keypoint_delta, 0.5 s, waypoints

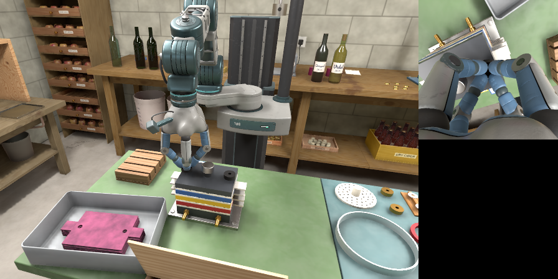R -56 365 553, 0 100 0, -11 0 99, 10, tips 0 -15 155, 14 0 156, 0 14 156, -14 0 156. Base. Camera 510, 0 48 88, 100 -1 0

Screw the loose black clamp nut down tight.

R500491500502501509499501489t500504498i490500495m500490495r511500495 B500500500
